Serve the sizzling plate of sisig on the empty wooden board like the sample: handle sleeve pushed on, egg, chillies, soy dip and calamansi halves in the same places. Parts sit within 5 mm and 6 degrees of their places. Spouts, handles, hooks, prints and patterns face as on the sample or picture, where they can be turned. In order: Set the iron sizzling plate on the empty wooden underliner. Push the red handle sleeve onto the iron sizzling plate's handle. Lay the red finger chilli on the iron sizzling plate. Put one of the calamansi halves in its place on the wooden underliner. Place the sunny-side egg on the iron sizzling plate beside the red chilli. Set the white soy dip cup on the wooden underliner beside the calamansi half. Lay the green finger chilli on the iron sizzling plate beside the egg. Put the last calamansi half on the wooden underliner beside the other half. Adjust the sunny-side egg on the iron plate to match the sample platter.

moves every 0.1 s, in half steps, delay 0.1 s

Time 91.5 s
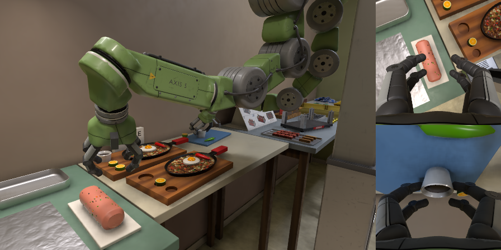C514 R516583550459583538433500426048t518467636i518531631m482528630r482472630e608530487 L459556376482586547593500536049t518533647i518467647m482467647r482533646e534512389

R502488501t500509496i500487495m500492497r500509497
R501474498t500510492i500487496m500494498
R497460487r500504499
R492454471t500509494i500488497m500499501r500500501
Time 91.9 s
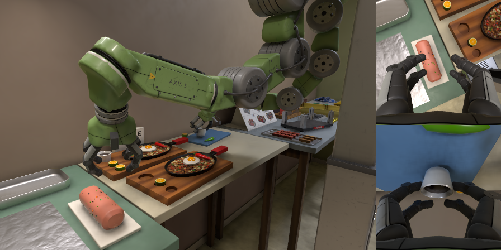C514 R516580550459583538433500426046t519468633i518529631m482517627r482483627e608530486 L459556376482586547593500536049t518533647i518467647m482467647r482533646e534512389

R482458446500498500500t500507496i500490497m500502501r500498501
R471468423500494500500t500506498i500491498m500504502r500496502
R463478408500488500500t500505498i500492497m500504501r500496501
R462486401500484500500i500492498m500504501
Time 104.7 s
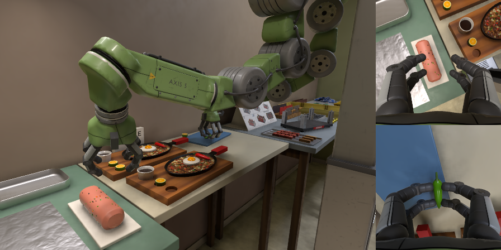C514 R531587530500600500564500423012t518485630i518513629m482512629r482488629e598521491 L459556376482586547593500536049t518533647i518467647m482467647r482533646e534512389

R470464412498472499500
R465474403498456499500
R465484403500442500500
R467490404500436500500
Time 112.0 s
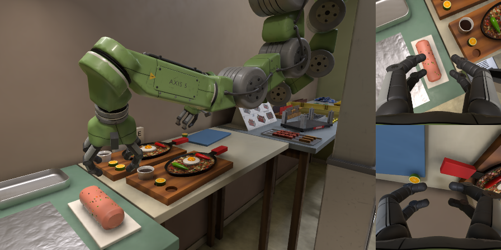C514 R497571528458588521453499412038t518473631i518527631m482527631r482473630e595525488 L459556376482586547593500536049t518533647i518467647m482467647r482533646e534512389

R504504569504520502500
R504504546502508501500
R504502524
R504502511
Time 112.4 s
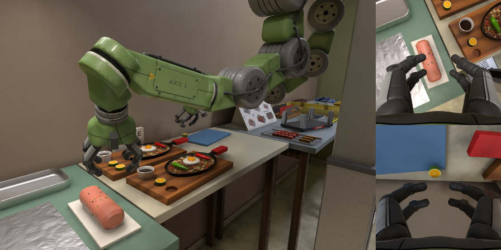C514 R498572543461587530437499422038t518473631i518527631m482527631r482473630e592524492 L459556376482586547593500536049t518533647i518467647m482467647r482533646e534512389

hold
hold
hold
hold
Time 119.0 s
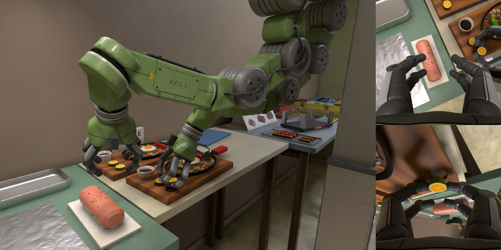C514 R486582401453587484532500405026t519478631i518520631m482517630r482484629e583519451 L459556376482586547593500536049t518533647i518467647m482467647r482533646e534512389

R502512501
R504508502i500496499m500499500r500501500
R504506500t500503499
Ri500495498
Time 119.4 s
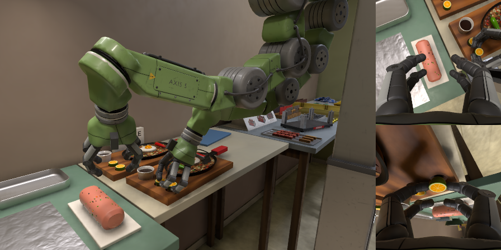C514 R486585401453587484532500405026t519478631i518521631m482518630r482483630e582519450 L459556376482586547593500536049t518533647i518467647m482467647r482533646e534512389

R503502499
Rt500502499i500496498
Rr500499500
R504500502
R504500502
Rt500501500i500498500
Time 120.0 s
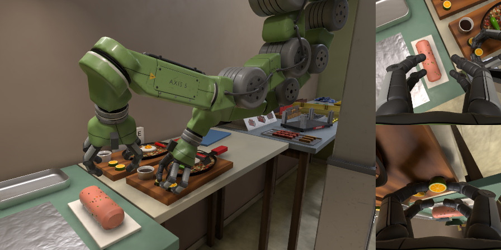C514 R486585401453587484532500405026t519478631i518520631m482517630r482484630e582519450 L459556376482586547593500536049t518533647i518467647m482467647r482533646e534512389

Rt500500501i500499500r500501500
Rt500499500i500501500m500501500r500499500
Rt500498500i500502500m500502500
R502500501t500497500i500503500m500503500r500497500
R502496501t500497500i500503500m500504500r500497500
R502484501t500491500i500510500m500511500r500489500
R503466499t500490502i500512501m500512501r500487501
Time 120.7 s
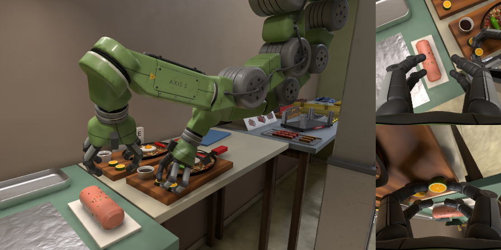C514 R487585402453587484532500405031t519476631i518523631m482519630r482481630e582519450 L459556376482586547593500536049t518533647i518467647m482467647r482533646e534512389

R509446509t500494502i500507500
R520430523502502501500t500499500m500505500
R533430545500506500500
R550442567500512500500
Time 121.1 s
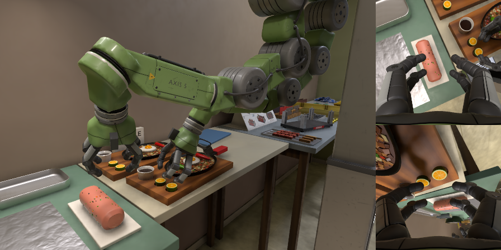C514 R488575404453587484532500405049t519467632i518532631m482531631r482469631e585520453 L459556376482586547593500536049t518533647i518467647m482467647r482533646e534512389

R560458581500518500500
R564470587500524500500
R565478590503528499500
R566482593503530499500
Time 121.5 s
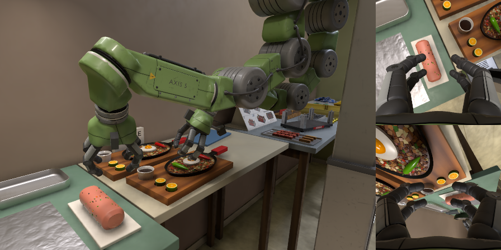C514 R498566417451586488523500403048t519468631i518532631m482532630r482468631e598525462 L459556376482586547593500536049t518533647i518467647m482467647r482533646e534512389

R565486590500530500500
R567488591500532500500
R567488591503532499500
R567488591503532499500
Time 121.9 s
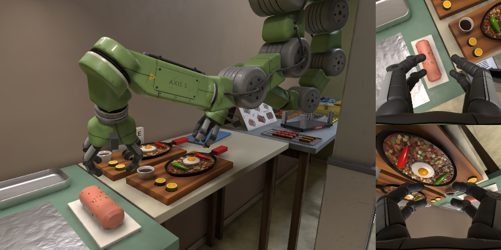C514 R513562440450586500499499400048t519468631i518532631m482532630r482468631e613529470 L459556376482586547593500536049t518533647i518467647m482467647r482533646e534512389

R564488592500532500500
R566488593500530500500
R567486591503530499500
R567488591503532499500
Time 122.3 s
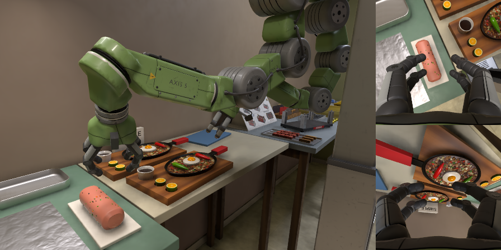C514 R525560457451586510479499402048t519468631i518532631m482532630r482468631e627529476 L459556376482586547593500536049t518533647i518467647m482467647r482533646e534512389

R565488590503530499500
R566488593503526499500
R559490583501518498500
R552492570500512500500
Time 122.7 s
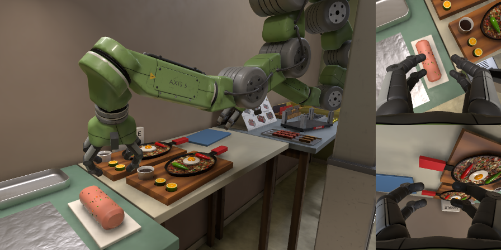C514 R541557479455587521457500410048t519468631i518532631m482532630r482468631e641527478 L459556376482586547593500536049t518533647i518467647m482467647r482533646e534512389

R539494553
R523496531
R512498517503502499500
hold
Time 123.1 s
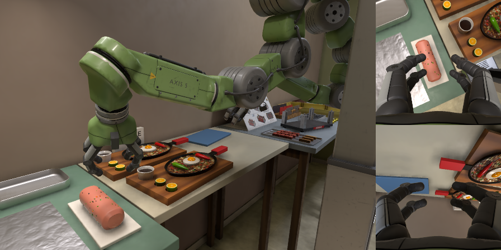C514 R549555490456587523453499412048t519468631i518532631m482532630r482468631e650525476 L459556376482586547593500536049t518533647i518467647m482467647r482533646e534512389

R503498504
hold
hold
R502500501
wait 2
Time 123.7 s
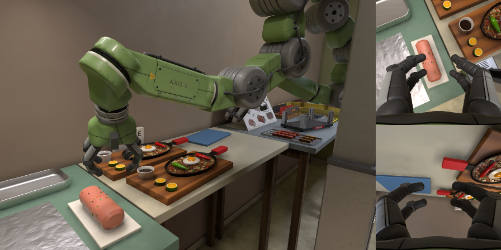C514 R550555491456586524452501412048t519468631i518532631m482532630r482468631e650525476 L459556376482586547593500536049t518533647i518467647m482467647r482533646e534512389

R502500501
hold
R501500503
hold
R502500501
hold
R501500498t500499502i500501502m500502502r500498502
R490504488498496499500
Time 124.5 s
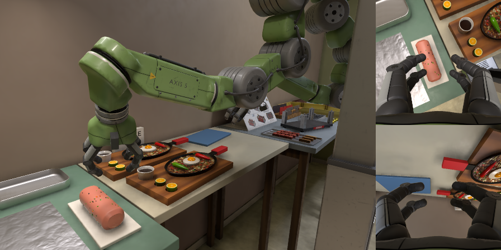C514 R549555491456587524452501412048t519468631i518532631m482532630r482468631e650525475 L459556376482586547593500536049t518533647i518467647m482467647r482533646e534512389

R478508478499492497500t500499501
R465510467496478494500
R456512458495462488500
R451514458495450484500
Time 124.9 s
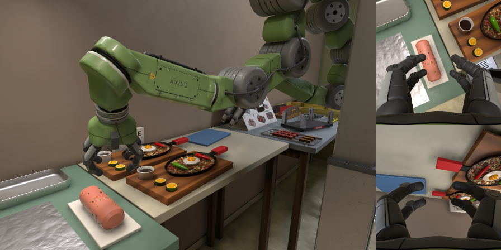C514 R546556488456587522457501410051t519467633i518533633m482534632r482466633e645527476 L459556376482586547593500536049t518533647i518467647m482467647r482533646e534512389

R453512459495444482500
R455512460496442480500
R457512461499442479500
R458512459501442480500
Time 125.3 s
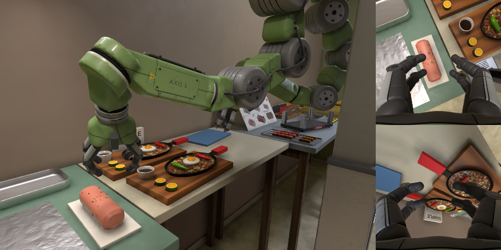C514 R534560477465594502498501400051t519467633i518533633m482534632r482466633e629527476 L459556376482586547593500536049t518533647i518467647m482467647r482533646e534512389

R458512459503444481500
R456512458506444483500
R456512458509442482500
R456512458509442482500
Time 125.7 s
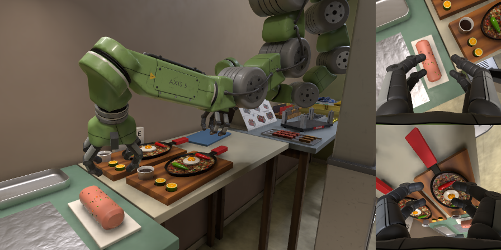C514 R526563469479597493535501406051t519467633i518533633m482534632r482466633e611524475 L459556376482586547593500536049t518533647i518467647m482467647r482533646e534512389

R457514456510444485500
R454516453512444488500
R453516450514448489500
R456516454510464494500
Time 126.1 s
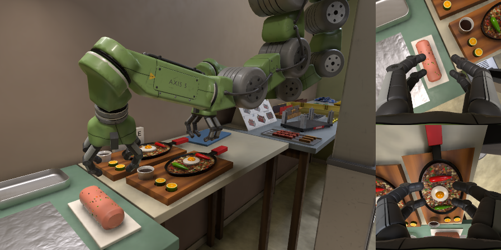C514 R515567458496600496574500433051t519467633i518533633m482534632r482466633e593517471 L459556376482587547593500536049t518533647i518467647m482467647r482533646e534512389

R462516459504482497500
R477514473502494501500
R490508488501498503500
R499504497
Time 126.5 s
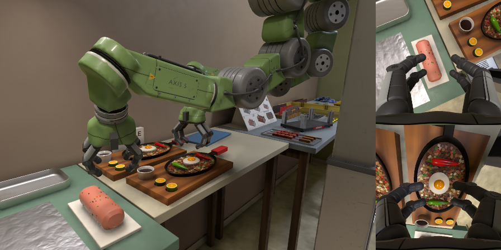C514 R507570450501600500585500447051t519467633i518533633m482534632r482466633e582513466 L459556376482586547593500536049t518533647i518467647m482467647r482533646e534512389

R501502498
hold
R502500501
hold
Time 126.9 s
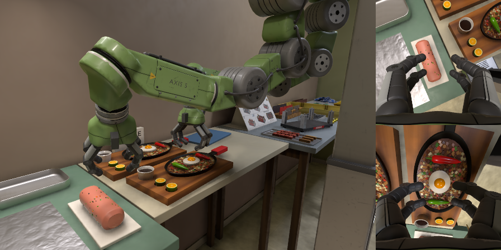C514 R506571449500600501585500448051t519467633i518533633m482534632r482466633e581513466 L459556376482586547593500536049t518533647i518467647m482467647r482533646e534512389

hold
R505514498
R506532496
R506544496498500499500
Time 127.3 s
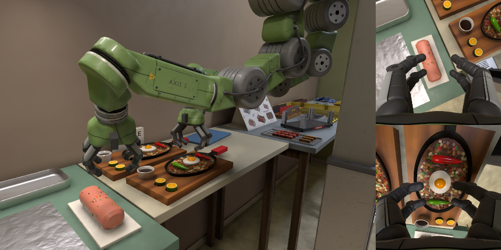C514 R506572449500600501585501448051t519467633i518533633m482534632r482466633e581514466 L459556376482586547593500536049t518533647i518467647m482467647r482533646e534512389

R505544498
R504538500
R503526499
R503516499
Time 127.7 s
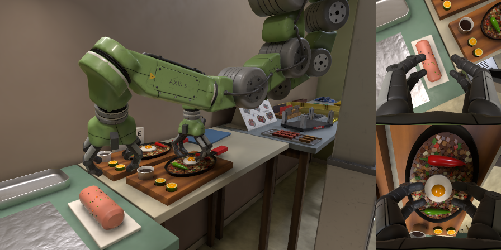C514 R507581448501600500585499448051t519467633i518533633m482534632r482466633e581516466 L459556376482586547593500536049t518533647i518467647m482467647r482533646e534512389

R503512499
R503506499
R503502499
hold
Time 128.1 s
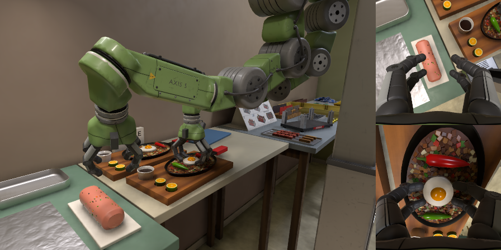C514 R506585448500600500585500448051t519467633i518533633m482534632r482466633e581517466 L459556376482586547593500536049t518533647i518467647m482467647r482533646e534512389

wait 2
R504500502t500506498i500495498m500494498r500506498
R504502502t500512498i500489498m500488498r500511498
Rt500500499i500500499m500488499r500511499
R503502499t500499500i500498500m500499500r500501500
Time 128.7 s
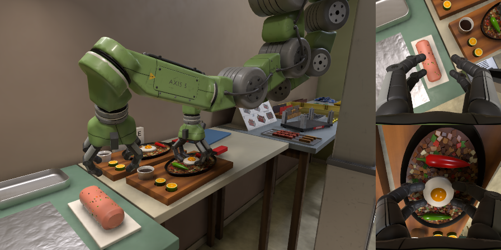C514 R506585448500600500585500448046t519470632i518532632m482531632r482470632e582517466 L459556376482586547593500536049t518533647i518467647m482467647r482533646e534512389

Rt500502499i500494498m500495498r500503498
R504500502t500506498i500490497m500492496r500507496
R504492502500502500500r500509497
R503482499500504500500
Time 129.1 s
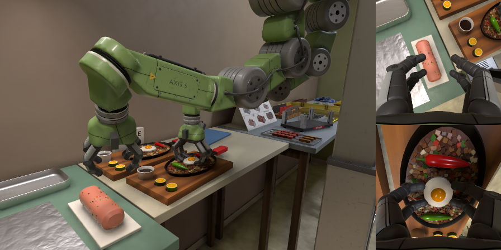C514 R507585448500600500585500448044t519470631i518530631m482529631r482470631e581517466 L459556376482586547593500536049t518533647i518467647m482467647r482533646e534512389

R502478496499514502500m500493498
R502482496500522500500r500507498
R502488496500518500500
R502494496500510500500
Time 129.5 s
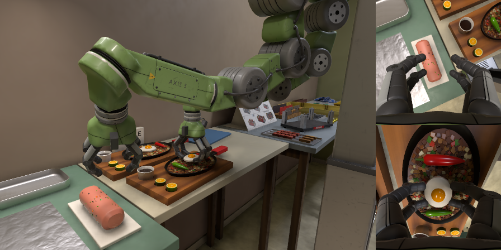C514 R506582448500600500580500440041t519471631i518528631m482528631r482472631e582517466 L459556376482586547593500536049t518533647i518467647m482467647r482533646e534512389

R502496496
R502498496500502500500
hold
hold
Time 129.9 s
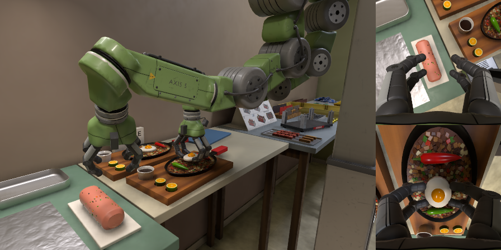C514 R506582447500600500577500436040t519472631i518527631m482527631r482473631e581517465 L459556376482586547593500536049t518533647i518467647m482467647r482533646e534512389

Ri500496499
Rm500495499
hold
hold
R503504499i500495498
